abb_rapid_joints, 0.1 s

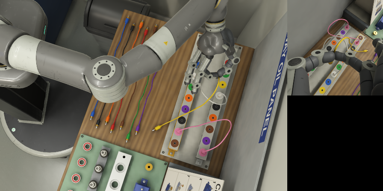R joints 23 79 81 77 118 -137 75, 754 -4 242, 22 -64 -74, -91 -40 7, 0, tips 0 -12 158, 30 94 176, 0 6 162, -30 95 176. Torso joints 871. Base. Camera 543 -364 1408, -2 23 -97, 99 10 0
MoveAbsJ [23.4,78.8,81.3,77.4,118.4,-136.6,74.9], vmax, fine, tool0;
g_MoveTo 0.0;
Set_thumb [0.0,-12.1,158.1];
Set_index [30.3,94.4,176.4];
Set_middle [0.0,5.6,162.1];
Set_ring [-30.3,94.6,176.5];
Set_torso [871.0];
Set_base [0.0,0.0,0.0];

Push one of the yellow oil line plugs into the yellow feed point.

MoveAbsJ [21.1,83.8,79.9,76.4,105.3,-134.3,70.2], vmax, fine, tool0;
Set_thumb [0.0,-3.1,153.1];
Set_index [30.3,94.3,176.5];
Set_middle [0.0,-11.4,150.1];
Set_ring [-30.3,94.3,176.7];
Set_torso [870.1];
